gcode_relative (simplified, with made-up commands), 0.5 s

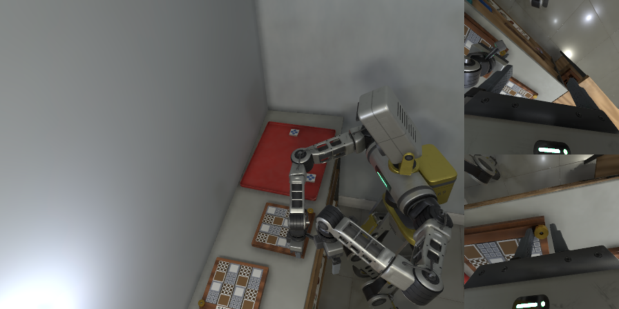R 454 41 43, 0 0 -100, 46 89 0, 34. L 401 221 298, 0 0 -100, 0 100 0, 110. Base. Camera 649 830 1466, -2 -71 -71, -97 19 -16

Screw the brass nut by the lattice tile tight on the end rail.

T1 G91 G1 X0.0 Y0.0 Z0.0 A0.0 B0.1 C55.8 S34.3
